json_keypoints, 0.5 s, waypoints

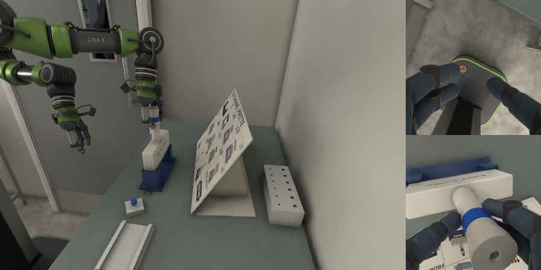R 612 154 216, 2 26 -97, 4 97 26, 20, tips 0 -20 145, 12 17 146, -12 18 146. L 365 111 120, 11 12 -99, 37 -93 -8, 26, tips 0 22 145, 12 -21 147, -12 -21 147. Base. Camera 862 -497 533, -12 87 -47, 99 14 2
{"right": {"points": [609.4, 123.3, 331.9, 610.8, 134.6, 210.7, 612.5, 173.5, 221.0], "thumb": [0.0, -19.6, 144.9], "index": [11.5, 17.2, 145.9], "middle": [-11.5, 18.4, 146.2]}, "left": {"points": [351.8, 95.7, 238.1, 373.1, 89.3, 117.9, 355.9, 132.0, 121.5], "thumb": [0.0, 22.0, 145.1], "index": [11.5, -21.4, 146.9], "middle": [-11.5, -21.2, 146.7]}, "base": [0.0, 0.0, 0.000]}

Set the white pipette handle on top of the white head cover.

{"right": {"points": [579.2, 150.0, 330.6, 596.8, 153.3, 211.2, 620.9, 159.1, 217.7], "thumb": [0.0, -12.4, 142.7], "index": [11.5, 11.6, 144.2], "middle": [-11.5, 12.1, 144.3]}, "left": {"points": [351.9, 95.5, 238.0, 373.2, 89.2, 117.9, 356.1, 131.8, 121.4], "thumb": [0.0, 21.8, 145.1], "index": [11.5, -21.3, 147.0], "middle": [-11.5, -21.8, 146.9]}, "base": [0.1, 0.0, 0.000]}
